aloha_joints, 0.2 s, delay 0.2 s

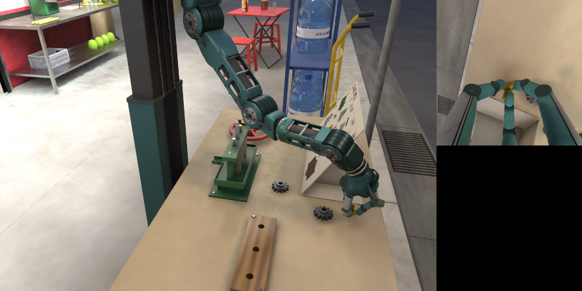R joints 27 40 55 28 -63 148, 607 -194 42, 1 14 -99, -100 -4 -2, 14, tips 0 -17 153, 12 7 152, -13 8 152. Torso joints 667. Base. Camera 517 -1069 719, -30 81 -49, 94 34 -2
[0.471, 0.693, 0.966, 0.488, -1.107, 2.582, 0.10, 0.000, -0.017, 0.153, 0.012, 0.007, 0.152, -0.013, 0.008, 0.152, 0.667, 0.000, 0.000, 0.000]

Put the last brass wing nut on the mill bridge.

[0.754, 0.637, 1.144, 0.690, -1.394, 2.496, 0.00, 0.000, -0.010, 0.150, 0.008, 0.003, 0.150, -0.009, 0.003, 0.149, 0.667, 0.000, 0.000, 0.000]
